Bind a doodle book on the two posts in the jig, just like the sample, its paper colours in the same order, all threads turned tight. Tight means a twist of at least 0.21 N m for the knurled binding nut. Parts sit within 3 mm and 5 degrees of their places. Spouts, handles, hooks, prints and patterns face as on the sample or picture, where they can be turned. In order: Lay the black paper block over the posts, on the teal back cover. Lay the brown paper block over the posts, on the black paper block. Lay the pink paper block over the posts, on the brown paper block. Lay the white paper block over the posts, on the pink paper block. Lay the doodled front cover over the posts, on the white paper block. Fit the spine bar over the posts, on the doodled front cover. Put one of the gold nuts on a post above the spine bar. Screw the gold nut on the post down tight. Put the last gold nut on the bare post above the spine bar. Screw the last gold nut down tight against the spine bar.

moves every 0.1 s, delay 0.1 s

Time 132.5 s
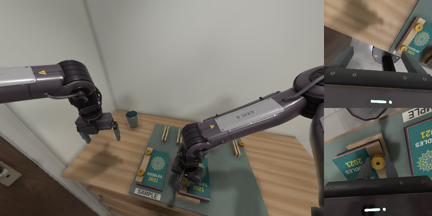C537 R524642305500600500423501564029e585530302 L438602327500600499599500512110e397515267

R501499498500555500500e505509501
R501499498500555500500
R501499498500555500500
R500499499500555500500
R500499499500555500500e503508501
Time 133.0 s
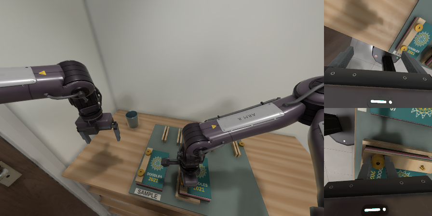C537 R524642304500600500516500599029e588536303 L438602327500600499599500512110e397515267

R500499499500555500500
R500499499500555500500
R500499499500555500500e504507500
R500499498500555500500
R500499498500555500500
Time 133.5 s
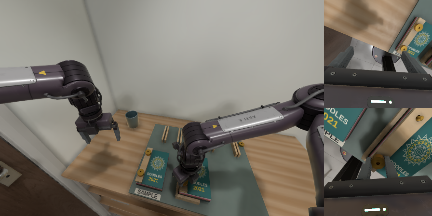C537 R524641305500600500593500536029e590540303 L438601327500600499599500512110e397515266

R500499499500555500500e502508501
R500499499500555500500
R500499499500555500500
R500499498500555500500e502506500
R499499498500555500500
